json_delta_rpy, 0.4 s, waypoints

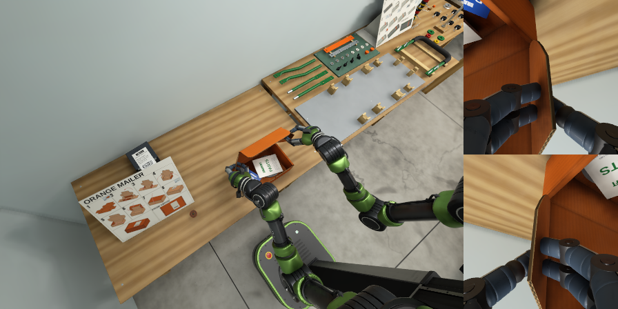R 604 -152 1010, 66 29 -69, -53 83 -16, 0, tips 0 -8 143, 12 6 145, -12 6 146. L 616 145 1009, 64 -34 -69, 59 80 15, 0, tips 0 7 143, 12 -7 146, -12 -8 146. Base. Camera 377 388 1885, 31 -27 -91, -58 -82 5

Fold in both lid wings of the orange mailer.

{"right": {"position": {"x": -15.4, "y": 25.5, "z": -2.4}, "rotation": {"roll": 11.4, "pitch": 5.5, "yaw": -17.5}, "thumb": {"thumb_x": 0.0, "thumb_y": 23.0, "thumb_z": -13.0}, "index": {"index_x": 0.0, "index_y": -19.0, "index_z": -10.1}, "middle": {"middle_x": 0.0, "middle_y": -23.0, "middle_z": -13.0}}, "left": {"position": {"x": -16.7, "y": -24.2, "z": -2.5}, "rotation": {"roll": -10.7, "pitch": 5.8, "yaw": 16.6}, "thumb": {"thumb_x": 0.0, "thumb_y": -23.1, "thumb_z": -13.1}, "index": {"index_x": 0.0, "index_y": 20.0, "index_z": -10.7}, "middle": {"middle_x": 0.0, "middle_y": 20.6, "middle_z": -10.7}}, "base": {"forward": -0.1, "left": 0.0, "turn_left": 0.0}}
